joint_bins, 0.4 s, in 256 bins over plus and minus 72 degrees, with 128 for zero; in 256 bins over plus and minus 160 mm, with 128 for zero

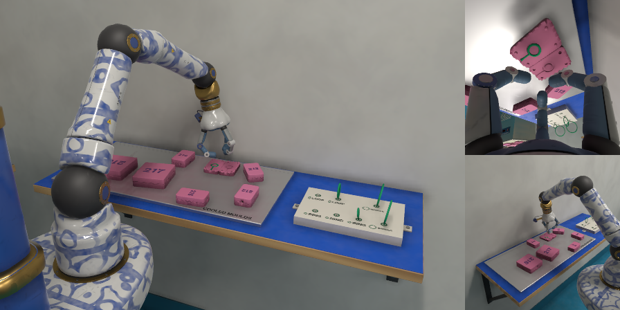R joints -12 35 -23 86 -1 59 53, 577 -89 61, 1 -24 -97, 51 -84 21, 29, tips 0 -28 134, 17 10 130, -17 9 130. Torso joints 424. Base. Camera -530 -577 584, 85 35 -40, 38 -92 0

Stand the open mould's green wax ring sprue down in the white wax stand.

123 131 117 127 145 130 182 58 128 129 128 132 131 131 125 130 130 128 128 128 128
